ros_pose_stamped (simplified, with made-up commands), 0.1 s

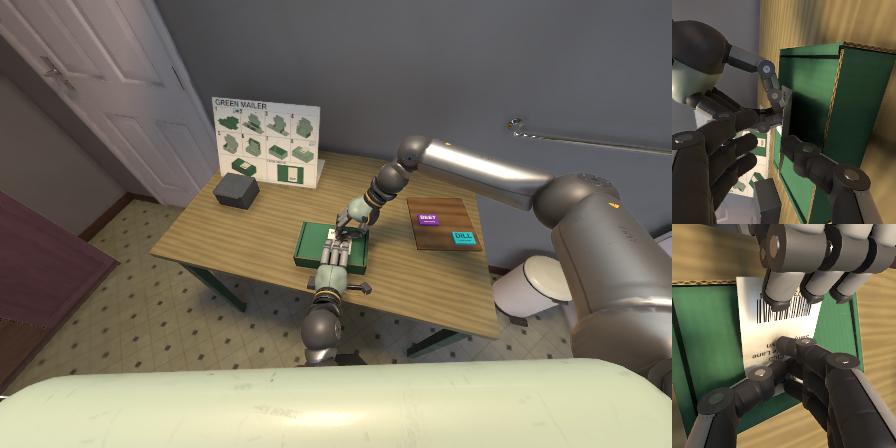R 510 -35 885, -16 52 -84, 23 84 48, 0, tips 0 -6 143, 23 2 146, 0 8 148, -23 6 146. L 433 -14 902, 91 -16 -37, -37 7 -93, 21, tips 0 6 143, 23 -32 147, 0 -32 145, -23 -33 147. Base. Camera 128 -3 1460, 59 -2 -80, -3 -100 0
right_pose: {position: {x: 0.5098, y: -0.0347, z: 0.8853}, orientation: {x: -0.093, y: -0.954, z: -0.263, w: 0.107}}
right_gripper: {position: 0.0000}
right_thumb: {thumb_x: 0.0000, thumb_y: -0.0060, thumb_z: 0.1429}
right_index: {index_x: 0.0230, index_y: 0.0020, index_z: 0.1461}
right_middle: {middle_x: 0.0000, middle_y: 0.0079, middle_z: 0.1481}
right_ring: {ring_x: -0.0230, ring_y: 0.0056, ring_z: 0.1465}
left_pose: {position: {x: 0.4327, y: -0.0140, z: 0.9025}, orientation: {x: -0.532, y: 0.635, z: -0.429, w: 0.361}}
left_gripper: {position: 0.0206}
left_thumb: {thumb_x: 0.0000, thumb_y: 0.0064, thumb_z: 0.1431}
left_index: {index_x: 0.0230, index_y: -0.0325, index_z: 0.1467}
left_middle: {middle_x: 0.0000, middle_y: -0.0320, middle_z: 0.1451}
left_ring: {ring_x: -0.0230, ring_y: -0.0328, ring_z: 0.1468}
base: {forward: 0.0000, left: 0.0000, turn_left: 0.000}

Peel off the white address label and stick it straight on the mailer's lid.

right_pose: {position: {x: 0.5081, y: -0.0360, z: 0.8817}, orientation: {x: -0.095, y: -0.955, z: -0.259, w: 0.111}}
right_thumb: {thumb_x: 0.0000, thumb_y: -0.0056, thumb_z: 0.1430}
right_index: {index_x: 0.0230, index_y: 0.0020, index_z: 0.1462}
right_middle: {middle_x: 0.0000, middle_y: 0.0045, middle_z: 0.1465}
right_ring: {ring_x: -0.0230, ring_y: 0.0029, ring_z: 0.1460}
left_pose: {position: {x: 0.4225, y: -0.0132, z: 0.9039}, orientation: {x: -0.531, y: 0.635, z: -0.429, w: 0.361}}
left_gripper: {position: 0.0187}
left_thumb: {thumb_x: 0.0000, thumb_y: 0.0049, thumb_z: 0.1419}
left_index: {index_x: 0.0230, index_y: -0.0321, index_z: 0.1469}
left_middle: {middle_x: 0.0000, middle_y: -0.0321, middle_z: 0.1450}
left_ring: {ring_x: -0.0230, ring_y: -0.0321, ring_z: 0.1469}
